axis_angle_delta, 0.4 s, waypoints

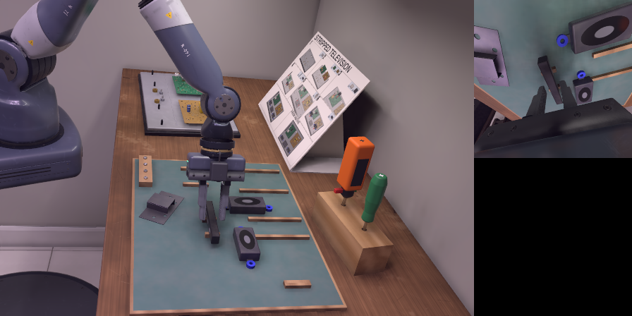R 341 -371 46, -12 -31 -94, 93 -36 0, 30. Base. Camera -112 -1053 635, 51 71 -48, 85 -51 14

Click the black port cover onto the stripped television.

position: 0.0 0.0 -0.6; rotation: 0.71 -0.69 0.13 0.8
base: 0.0 0.0 0.0
